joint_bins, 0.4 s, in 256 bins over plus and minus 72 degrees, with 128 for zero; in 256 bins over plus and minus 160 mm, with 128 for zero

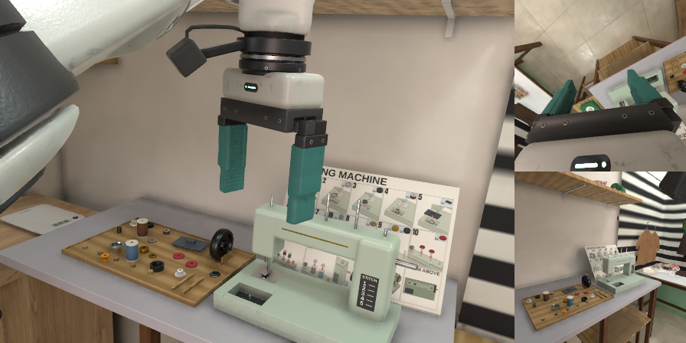R joints 83 111 -61 117 123 -104 44, 697 -180 405, 0 0 -100, 0 100 0, 94. Torso joints 417. Base. Camera 422 -469 540, 65 71 -27, 75 -66 6

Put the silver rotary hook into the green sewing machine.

128 128 128 128 128 128 128 255 128 168 136 133
